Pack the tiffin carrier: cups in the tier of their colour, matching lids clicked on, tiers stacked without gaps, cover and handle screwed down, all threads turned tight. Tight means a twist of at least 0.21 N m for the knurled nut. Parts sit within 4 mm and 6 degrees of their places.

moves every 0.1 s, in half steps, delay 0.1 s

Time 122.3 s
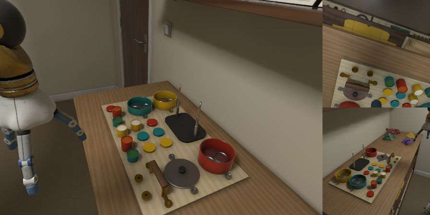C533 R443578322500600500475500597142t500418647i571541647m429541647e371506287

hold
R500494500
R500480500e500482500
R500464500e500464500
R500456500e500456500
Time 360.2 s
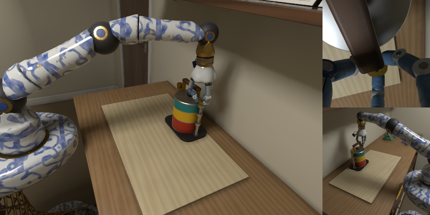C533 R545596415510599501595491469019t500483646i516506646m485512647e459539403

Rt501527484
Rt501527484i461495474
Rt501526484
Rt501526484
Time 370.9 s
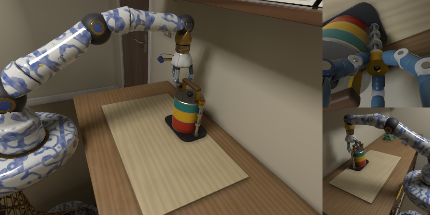C533 R527596450504600503549495587021t500482646i517506645m486512645e450535415

R498498501500538500500t500517491i476493487m519482486
R500496500501538498500t500514493i479497490m515483489
R500496500501536498500t500515492i476497488m517480486
R500496500500534500500t500518490i473497486m519478484
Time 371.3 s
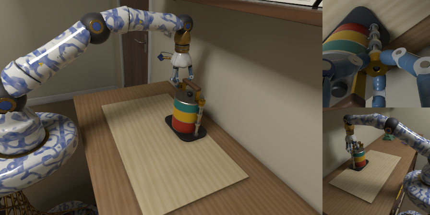C533 R527596450506600502571495570020t500483645i517504645m486513645e449535416

R500496500500522500500t500519490i472496485m520476483
Ri472497485
Ri472498485
Rm519475482
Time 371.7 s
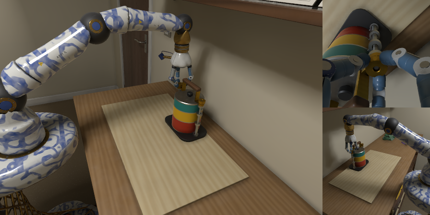C533 R527596450506600501579495560020t500483645i516504645m486513645e449535416

Rt500521488i469497482m522473479
Rt500522487i467496480m523472477
Rt500523486m524472476
Ri467496480
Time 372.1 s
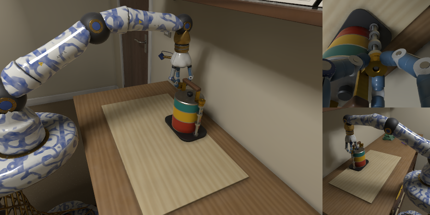C533 R527596450506600501579495561019t500483645i516505644m485512646e449535416

hold
hold
Ri467497480m524472476
hold
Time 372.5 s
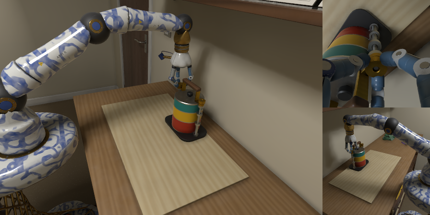C533 R527596450506600501579495561019t500483645i515505645m485512646e449535417

hold
Ri468497481m525472476
hold
hold
